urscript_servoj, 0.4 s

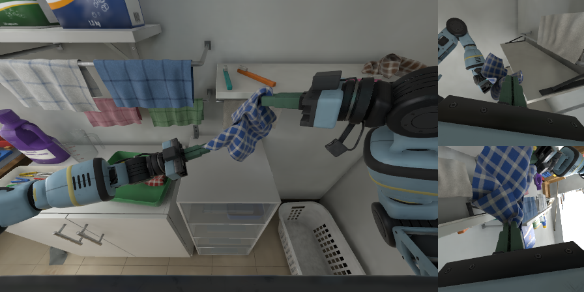R joints 66 32 -14 134 70 -75 13, 446 -106 1257, 55 80 -24, -82 57 0, 2. L joints 81 50 -86 110 33 27 19, 467 41 1092, 22 -95 22, 92 28 27, 2. Torso joints 473. Base. Head 0 43. Camera 151 0 1398, 73 0 -68, 0 -100 0
servoj([1.1540, 0.5613, -0.2461, 2.3305, 1.2175, -1.3091, 0.2233]) # right
rq_move(249) # right
servoj([1.4079, 0.8743, -1.4969, 1.9173, 0.5760, 0.4785, 0.3340]) # left
rq_move(251) # left
set_torso([0.473])
set_base([0.000, 0.000, 0.0000])
set_head([0.0007, 0.7520])

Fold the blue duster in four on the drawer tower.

servoj([1.0585, 0.6061, -0.1901, 2.3429, 1.2584, -1.2702, 0.1540]) # right
rq_move(255) # right
servoj([1.4202, 0.9650, -1.4249, 2.0554, 0.5618, 0.2726, 0.2257]) # left
rq_move(254) # left
set_base([0.000, 0.000, -0.0001])
